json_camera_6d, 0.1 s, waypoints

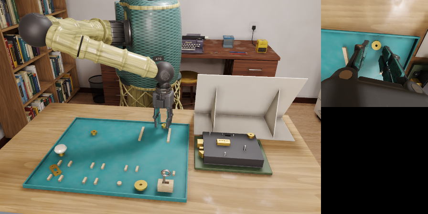R 12 66 1134, 0 88 47, 94 16 -29, 37. Base. Camera 641, 0 -88 -48
{"arm": {"position": [0.012, 0.066, 1.134], "rotation": [0.331, -0.446, 0.832, 0.944, 0.158, -0.290], "gripper": 0.037}, "base": [0.000, 0.000, 0.000]}

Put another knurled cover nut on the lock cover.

{"arm": {"position": [0.012, 0.075, 1.139], "rotation": [0.338, -0.444, 0.830, 0.941, 0.159, -0.299], "gripper": 0.037}, "base": [0.001, 0.000, 0.000]}
